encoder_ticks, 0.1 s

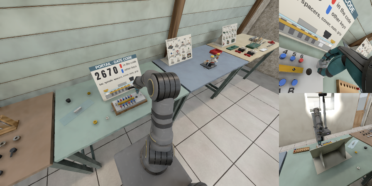R joints 33 22 18 113 -58 16 64, 515 -148 93, 1 -1 -100, 87 -49 1, 28, tips 13 19 104, 20 60 105, 5 60 105. Torso joints 517. Base. Camera 9 120 689, 59 -33 -74, -49 -87 0
2421,2295,2254,3336,1389,2232,2773,28,13,19,104,20,60,105,5,60,105,517,0,0,2048

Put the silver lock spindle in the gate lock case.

2350,2275,2197,3391,1308,2209,2890,13,14,32,101,19,53,104,5,53,103,517,0,0,2048
